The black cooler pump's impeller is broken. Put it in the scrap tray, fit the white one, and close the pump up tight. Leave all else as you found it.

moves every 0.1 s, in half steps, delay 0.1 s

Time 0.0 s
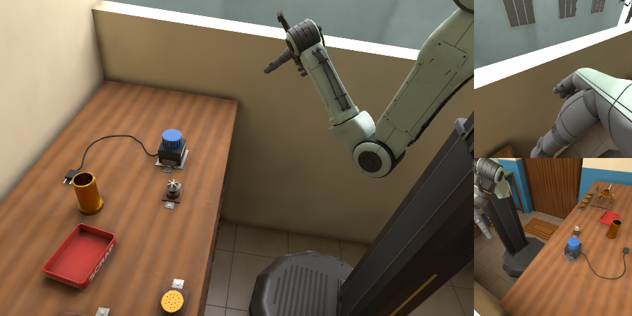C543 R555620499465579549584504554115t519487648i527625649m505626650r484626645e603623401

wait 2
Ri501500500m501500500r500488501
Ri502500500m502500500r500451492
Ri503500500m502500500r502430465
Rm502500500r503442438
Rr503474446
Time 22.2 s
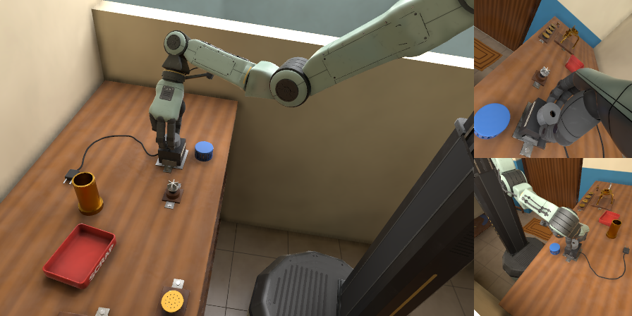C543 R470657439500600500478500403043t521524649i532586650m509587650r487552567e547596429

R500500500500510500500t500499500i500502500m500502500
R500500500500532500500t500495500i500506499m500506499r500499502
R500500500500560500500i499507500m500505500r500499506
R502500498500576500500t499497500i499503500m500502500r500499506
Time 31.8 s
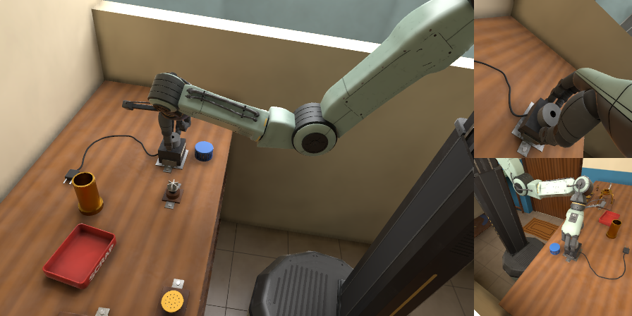C543 R470657439499600500515500599053t519520649i531592650m508592650r487548580e558610401

R500498500500536498500
hold
hold
R502500500500500498500
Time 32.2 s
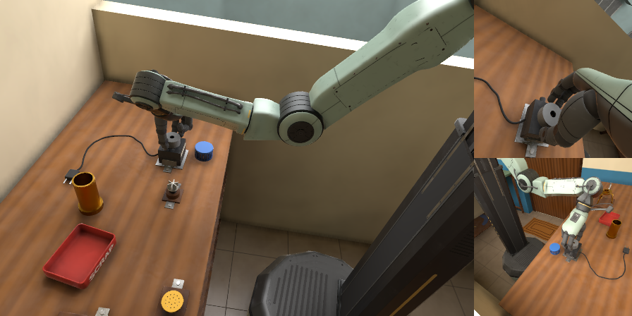C543 R470657439500600500538500592053t519520649i531592650m508592650r487548580e549604401

hold
hold
Rt500503500i499497500m500497500
R500500500498498500500t500505500i499494500m500494500
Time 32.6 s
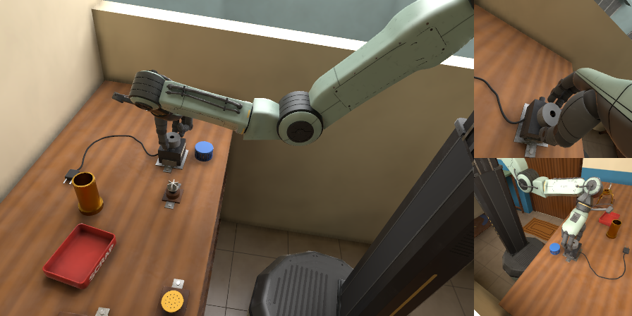C543 R470657439500600500538500592052t519520649i531592650m508592650r487548580e548604401

R500500500498496500500t500505500
R500500500500496500500t500504500i500494500m500494500
R500500500500496500500t500499500i500494500m500499500
R500500500500496500500t500506499i500496499m500496498
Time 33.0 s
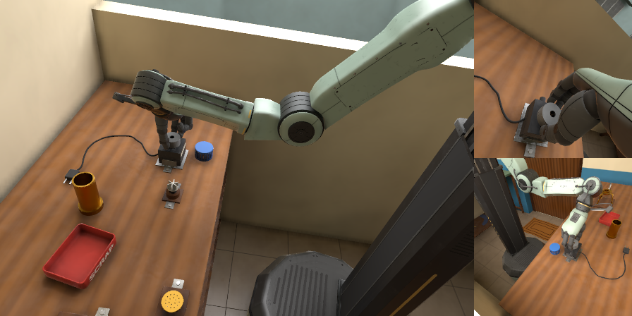C543 R470657439500600500536500593043t519524649i531586650m508586651r487548580e549604401

R500500500500492500500t502521495i499491497m499490496r500500497
R498500498500484500500t503535490i498485496m499484494r500500496
R498500498500460500500t503538488i498483495m499483494
R500500500500436502500i498481495m500482493r500500496
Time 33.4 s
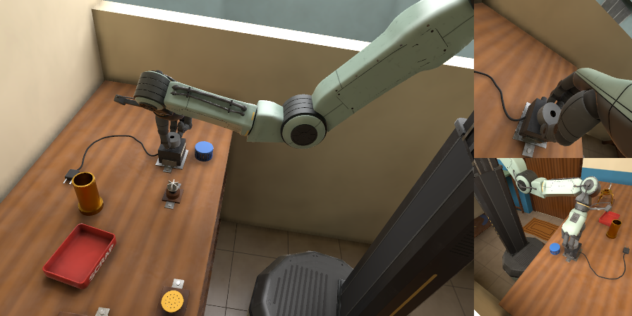C543 R470657439501600499526500597039t519527648i530585650m507585649r487548577e551605401

R500498500500426502500
R500498500500424502500r500500497
R500500500500424502500r500501497
R500500500500426502500
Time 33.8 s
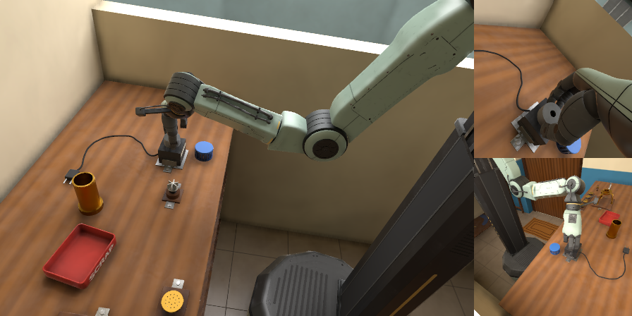C543 R470657439501600499470501595038t519527648i531585650m508585649r487548573e566614401

R500498500500430502500r500501497
R500498500500432502500
R500500500500436502500m499481494r500501497
R500498500500438502500
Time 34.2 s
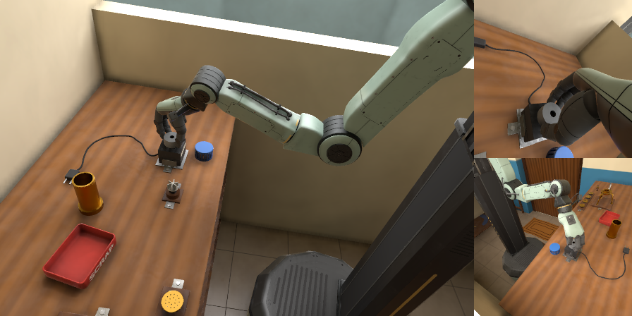C543 R470657439501600500425501566038t519527648i531584650m508584649r487550569e577618403

R500498500500438500500
R498500500500440500500r500501499
R500500500498440500500
R500498500498438500500
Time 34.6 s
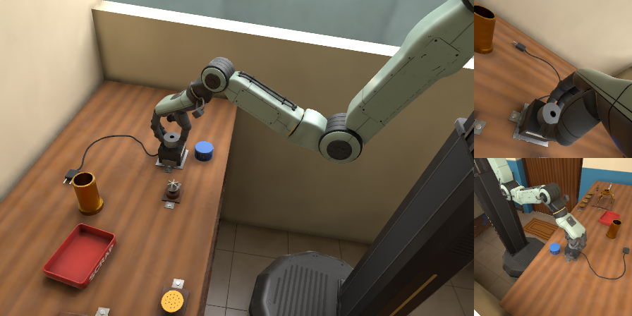C543 R470657439501600500403501525038t519527648i530584650m507584650r487551567e579618406

R500500500500438500500
R500500500500436502500
R500500500498432500500
R500500500498428498500
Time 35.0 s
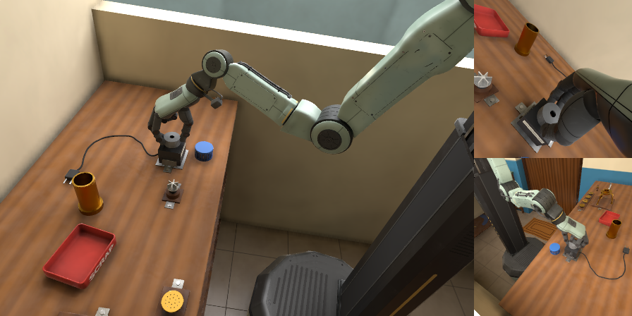C543 R470657439500600501403500477038t520527648i530584650m507584650r487551567e575616412

R498500500498426500500
R500500500498424500500
R500500500500422500500
R500500500500422498500
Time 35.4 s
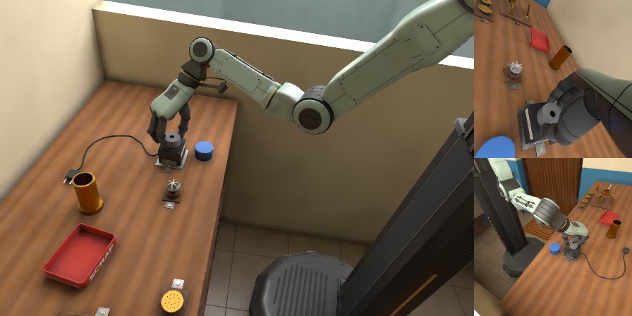C543 R470657439500600500431500427038t520527648i530584650m507584650r487551567e564610421

R500498500500424498500
R500496500500432498500
R500494500500460498500
R500494498500486498500
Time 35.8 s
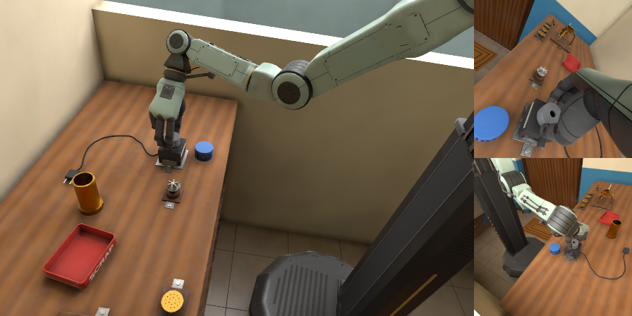C543 R470656439499600500477500403038t520527648i531584650m507584650r487551567e549598429

Rt501537488m500483493
R502500500
hold
hold
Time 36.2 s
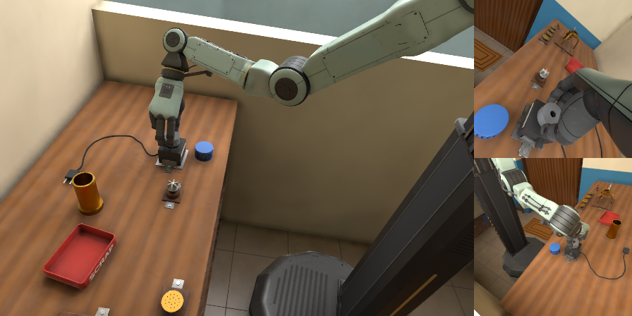C543 R470655439500600500480500402038t519527648i531584650m507584650r487551567e547596429

R500476506500502500500
R501456516500506500500
R498466552500518500500
R495492588500528500500
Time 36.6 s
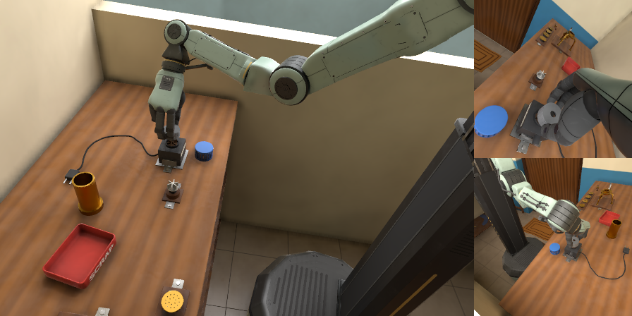C543 R470650442500600500476500403038t518527648i531584650m507584650r487551567e547596430

R492512610500538500500
R492526612502544502500
R494548598504546502500
R495568580504542502500
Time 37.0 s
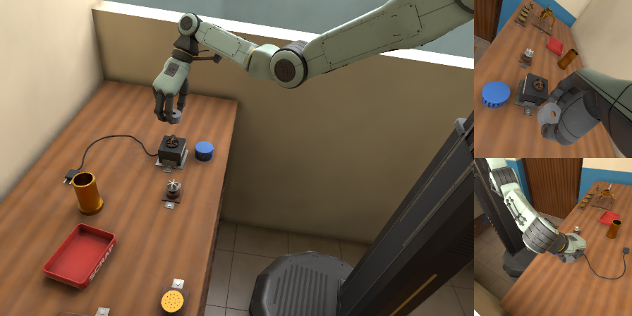C543 R469653465500600500448500414038t518527648i531584650m507584650r487551567e548590441

R496574552502534502500
R499572526502524502500
R498558508
R498538502
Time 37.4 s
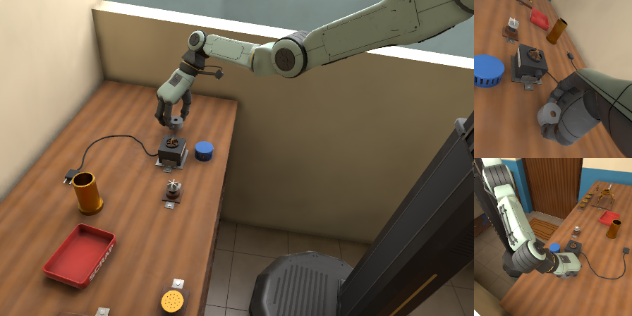C543 R468669475500600500430500428038t518527648i531584650m507584650r487551567e548586447

R498516498502502502500
R500504498
hold
hold
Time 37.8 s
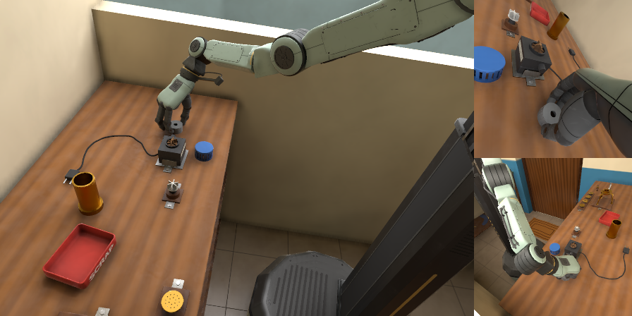C543 R468672475499600501430500429038t518527648i531584650m507584650r487551567e548585448

R498500500500498500500t503528492i498486496m500486495
R498500500500496500500t501510498i499495499m500495499
Rt500499500i500501500m500501500
R500500500500496500500
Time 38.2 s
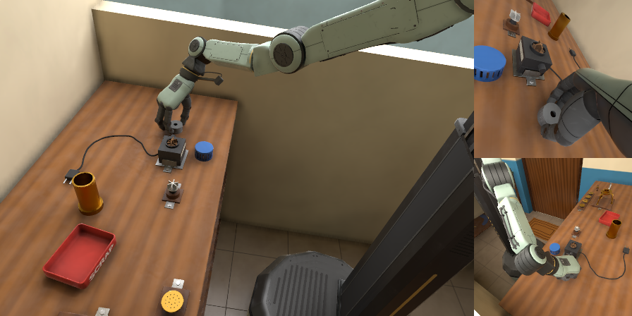C543 R468672475499600501431500428040t519526648i530585650m507585650r487551567e547584448

Ri500501500m500501500
R500500500500496500500t499500500
Rt500498500i500503500m500503500
R500498500500498500500t500494500i500507500m500507500r500499504
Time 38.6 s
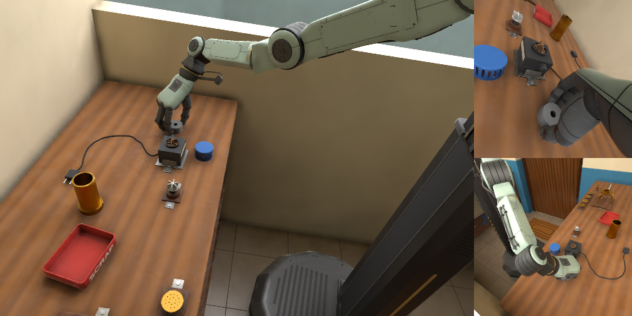C543 R468672475499600501433500426044t518524648i531587650m507587650r487551567e546582449

R502498500500496500500t501492500i500508500m500508500r500498506
R500496500t501496500i500504500m501505500r500499506
R500480500m501501500r500499507
R500462500r500499506
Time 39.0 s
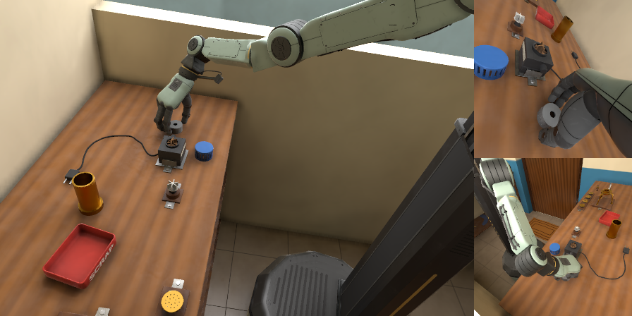C543 R468671475499600501434500425057t519517648i531594650m508594650r487550573e545581450

R500454498r500499505
R500448490t500501500
R501444480
R503442474
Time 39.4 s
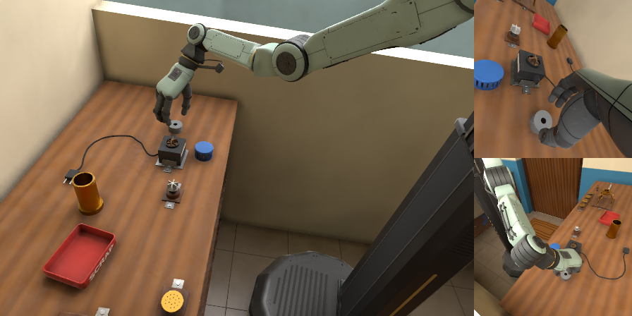C543 R468660474499600502434500425056t519518648i531594650m508594650r487548579e549588446

R503444466
R504450456
R503468466
R501488484
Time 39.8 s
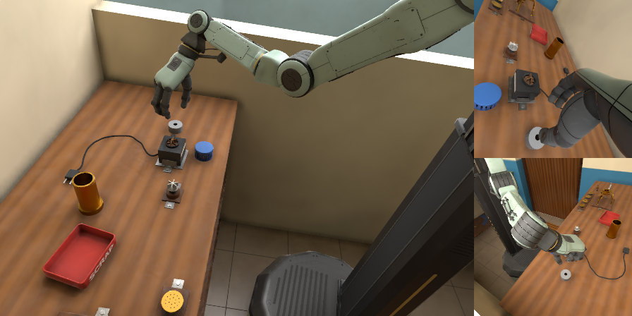C543 R469649466498600502434500425056t519519648i531594650m508594650r487548579e553595439

hold
hold
hold
R500498500t500498501i499503501m500498499
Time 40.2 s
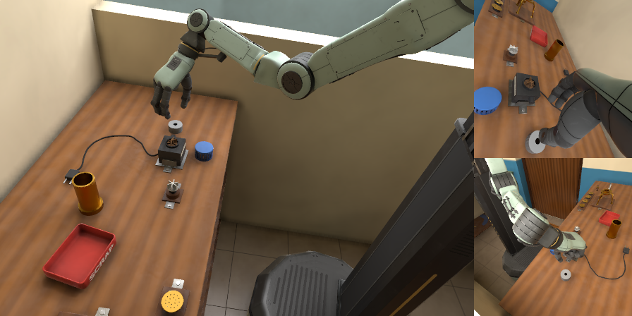C543 R469648465499600501434500425056t519519648i531594650m508594650r487548579e554596438

Rt500491502i497512502m498482490
Rt500480501i494522501m498469473
Rt501475499i493522499m500465453
Rt501478497i493518496m501478452
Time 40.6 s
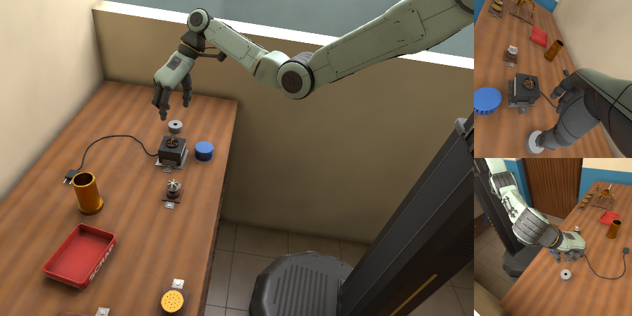C543 R469648465499600501434500425066t519504650i526612652m506567630r487548579e553596438

Ri495509497m501491474
Rm501497491
Rt500499500m500500496
Rm500501496
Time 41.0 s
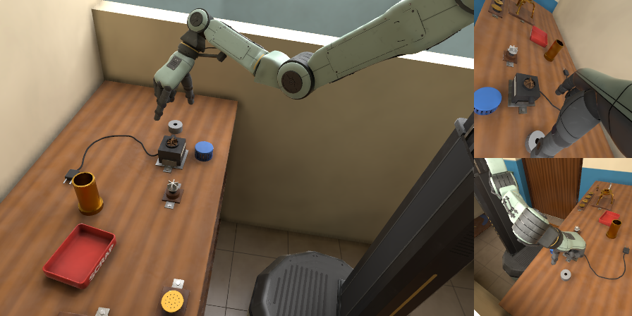C543 R469648465499600501434500425082t520487647i520625648m508551593r487548579e553596439

R500500498500502500500t500506501i500493501
R501502482500520500500t500510501i500489502
R503502466500538500500t500511501i500488501
R505504460500548500500t500511500i500489500
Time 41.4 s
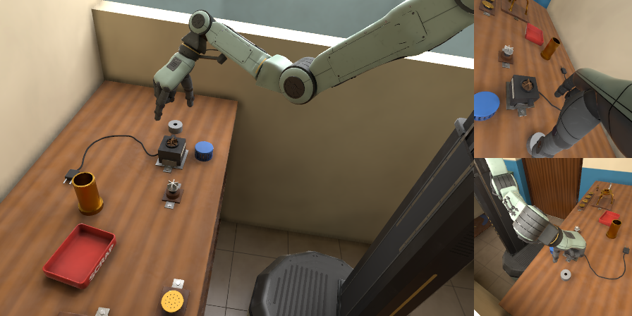C543 R469648463499600501427500432070t520495649i520616650m508553590r487548579e555598436

R503502462498552500500t500510500i500490500
R503504464498554500500t500511500i500490498
R503504468500554502500t500509497i500490492
R503504468500554502500t500510490i501490487
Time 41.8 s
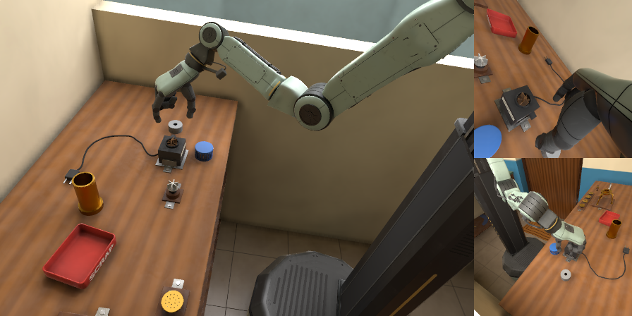C543 R470649455500600501406500466050t520508649i520601649m508553590r487548579e565609425

R503504468500556500500t501510484i502491484
R503506470500556500500t502509484i502491489
R503508470500554500500t502508489i502491494
R503510470498554500500t501509495i501491498
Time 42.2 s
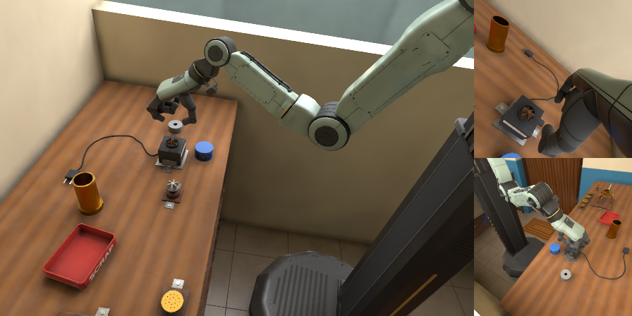C543 R470650448500600501400500508030t522522632i522588631m508553590r487548579e574616414

R503514470500554500500t500510499i500495500
R503522472500552500500t499500501i500499500
R501526476500546500500t500503498i501493497m500500497r500500498
R501534484500536498500t500499499i500498500m501500500r500500501
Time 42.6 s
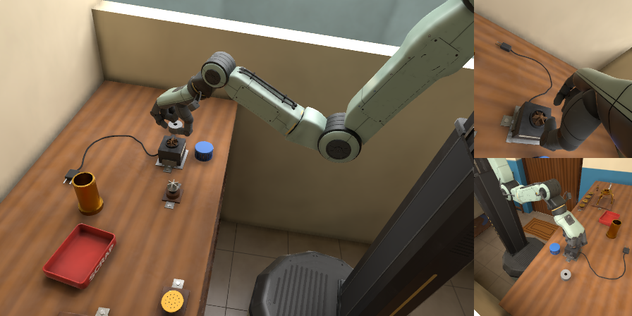C543 R471654442500600500412500547019t522529630i523582630m508553589r487548579e579618406

R500536490500526500500t500504500m500500501r500500501
R500532496500512500500t501506499i501496499m500500501r500500499
R500522500t500500501i500501500m500500501r500500501
R500510500500500500500t500500499i500499500r500500501
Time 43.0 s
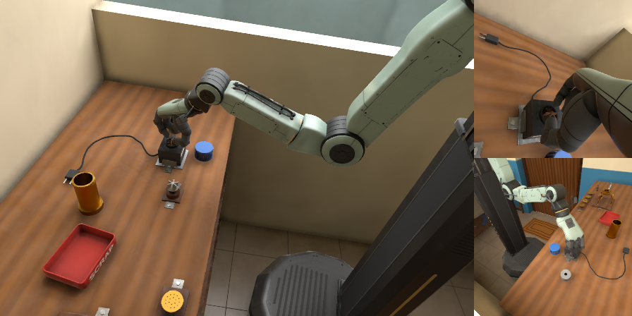C543 R471661440500600500420500560012t522534628i524577629m508553589r487548579e580619404

R500502500t500499501i499503502r500500501
hold
Ri500502500
Rt500501500i500498500
Rt500505500i501495500
hold
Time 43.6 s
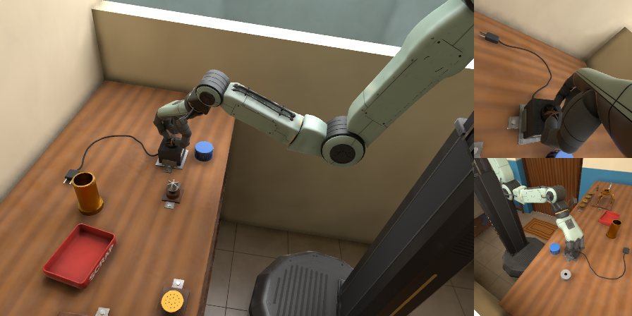C543 R471661440500600500420500560013t522533629i523579631m508552590r487548580e580619404

Ri501495500
Rt500502500i501495500
Ri500495500
Rt500502500i500495500
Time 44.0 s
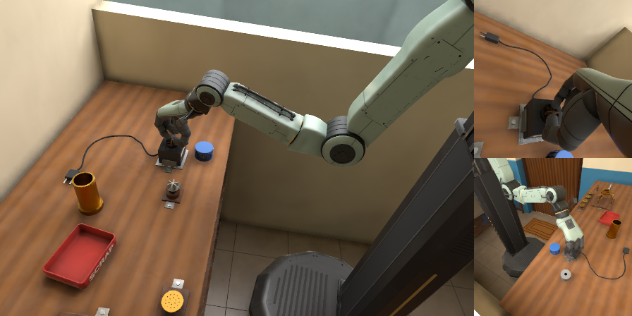C543 R471661440500600500420500560005t523538629i525572631m508552590r487548580e580619404

Rt499502500i500495500
Rt500504500i501495500
Rt500504500i501495500
Rt500505500i500496500
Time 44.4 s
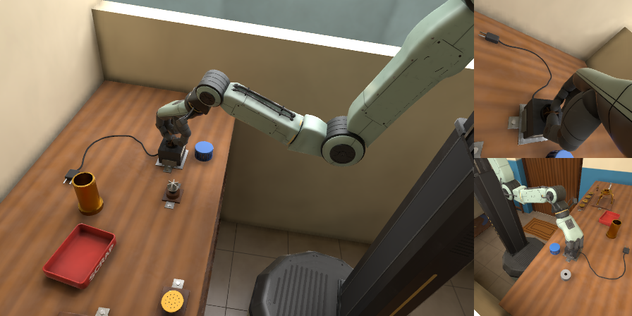C543 R471661440500600500420500560000t522541629i525566631m508552590r487548580e580619404

Rt500501499i500498499
Rt501503497i501496497m500500497r500500498
Rt501506496i501493495m500499496r500500496
Rt501507496
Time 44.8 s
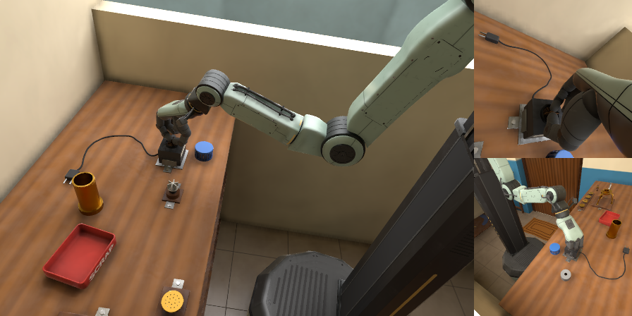C543 R471661440500600500420500560000t522542629i525565631m508553588r487548579e580619404

Rt501508497i502492496m500500496r500500496
R500498500m500500496r500500497
R500490500m500500496r500500497
R502480498m500500496r500501497
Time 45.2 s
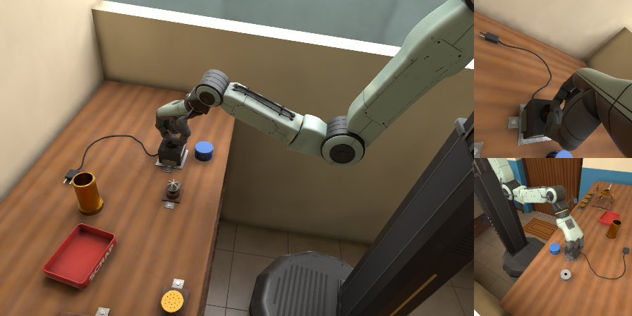C543 R471661440500600500420500560000t523543629i526565631m508552583r487549574e580619404

R500470498
R500464500m500500496r500501497
R500454500
R500450500m500501497r500501497
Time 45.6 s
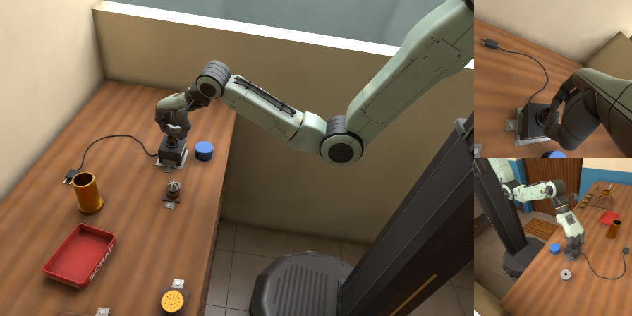C543 R471654440500600500420500560000t523543629i526565631m508552578r487550570e579619404

R500466500
hold
Rm500501499r500501499
hold
R498500496
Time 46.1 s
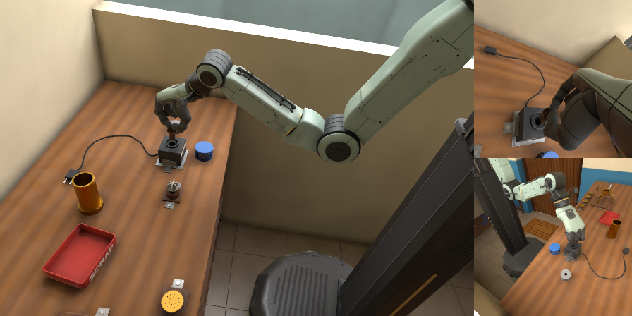C543 R471648440500600500420500560000t523543629i526565631m508553576r487551568e577618404

R491496476500502502500
R480494453498504504500
R471498427498506508500
R463502407497506514500
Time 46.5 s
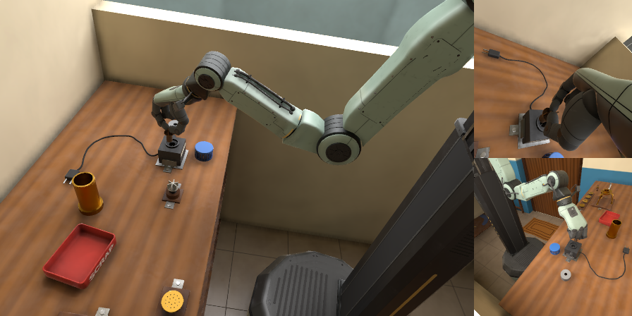C543 R469648435498600499421499562000t523543629i526565631m508554576r487551567e576618403

R460504397495508518500
R460504395493510520500
R458506393491512520500
R458506393491512522500
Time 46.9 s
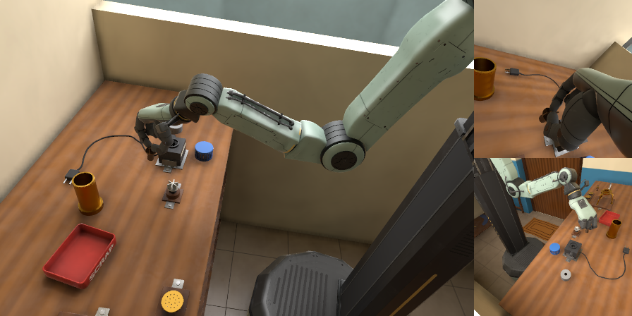C543 R460648413486599496426492567000t523543629i526565631m508554576r487551567e576618397

R458506393491512522500
R460504393489512522500
R460504393489512522500
R460506395489510522500
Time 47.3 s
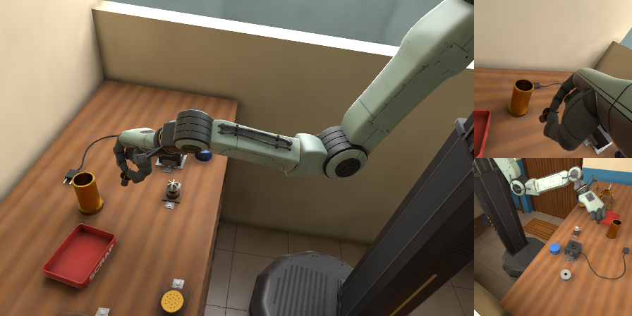C543 R449649389469595492435485575000t523543629i526565631m508554576r487551567e573617389

R458506393489510522500
R458508395489510518500
R460514401491508516500
R465522413492506512500
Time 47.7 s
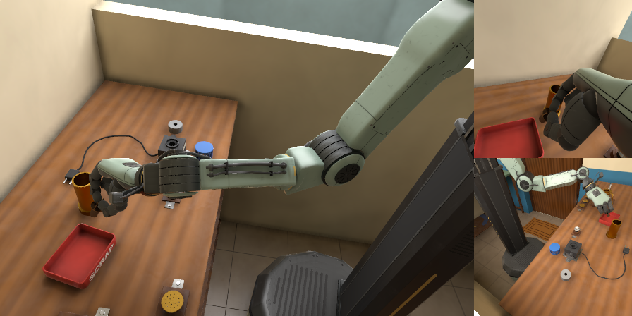C543 R440651365454588488444482581000t523543629i526565631m508554576r487551567e566613380

R478530441494502508500
R489532466496502506500
R498522488
hold
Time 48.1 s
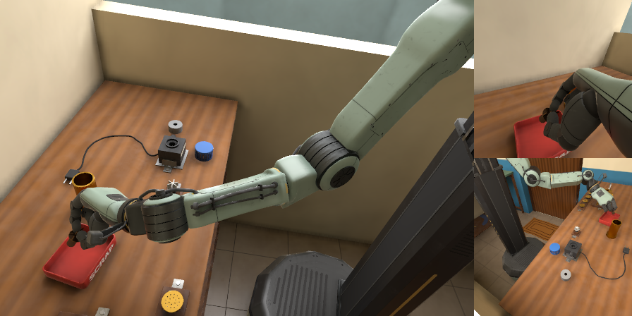C543 R434657351447584487448481583000t523543629i526565631m508554576r487551567e560608373

R500500502
hold
R500504502
R498524502498500500500
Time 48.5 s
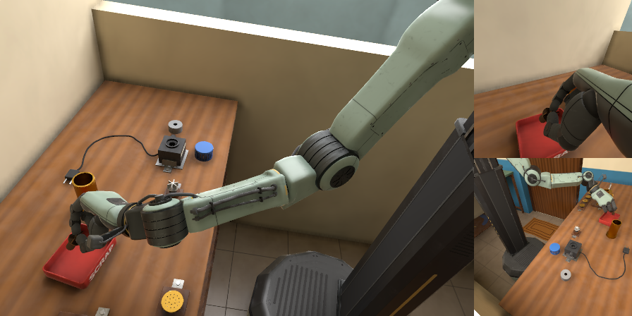C543 R434657351447583486449481584000t523543629i526565631m508554576r487551567e560608373

R498546502
R498552500
R500544500
R502524500
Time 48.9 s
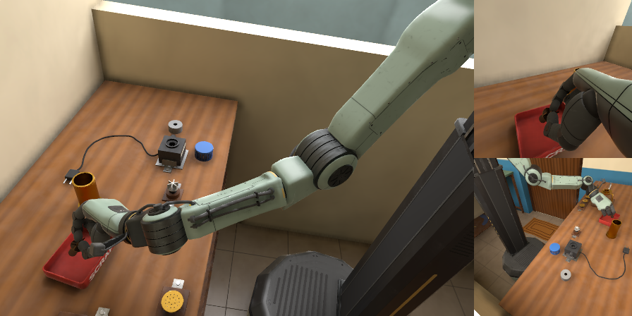C543 R433666351447583486449482584000t523543629i526565631m508554576r487551567e558607372

hold
hold
hold
R498500500500498500500t501505498i500494496
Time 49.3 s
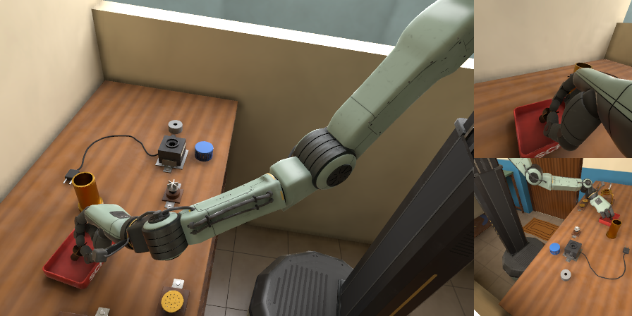C543 R433669351447583486449482584000t523543629i526565631m508554576r487551567e557606372

R498500500500496500500t500502500i500498499
Rt500499500i501500500
R502498500500498500500i500501500
R500498500500496500500i500501500
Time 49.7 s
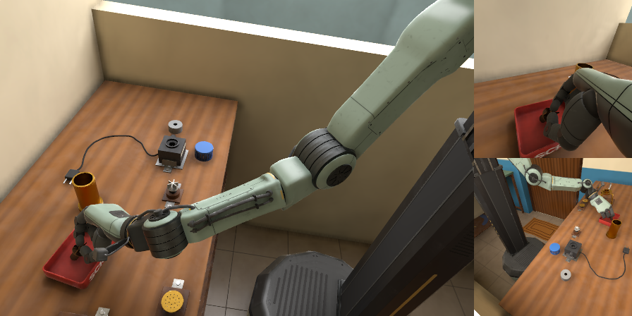C543 R433669351447583485447482583000t522542629i526565632m508554576r487551567e558607372

R500500500500496500500t500499500i500501500
R500500500500496500500t500497500i500503500
R500496500t500492501i499509499m500499504r500499503
R500474502500498500500t500491500i498512499m500499507r500497507
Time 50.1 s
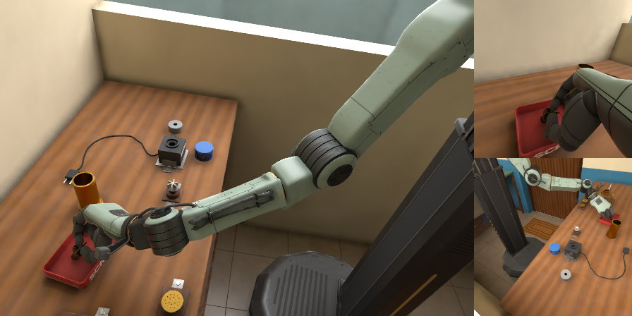C543 R433668351447583483445481581001t522541629i526567632m508554576r487551567e559607373

R502450504502496498500t500490499i498512499m500500507r500497508
R513440516506492496500t500491501i498510500m500500507r500499507
R523438527512488494500t500495500m500500507r500500505
R534446541514484489500t500499500
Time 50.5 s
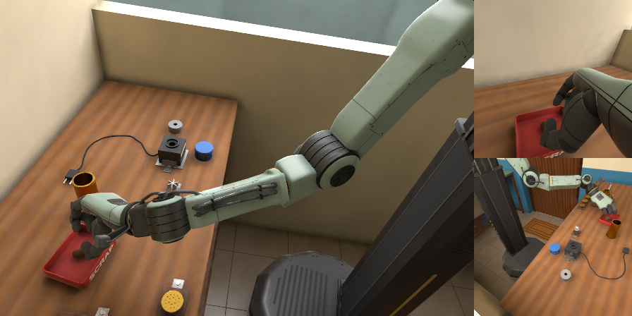C543 R434659352449585483442481579019t522529629i523581631m508553584r487548576e562610375

R546464560517476485500t500502499r500500502
R559484574521470481500
R563494578521468481500t500501500m500500501
R561498576519468479500
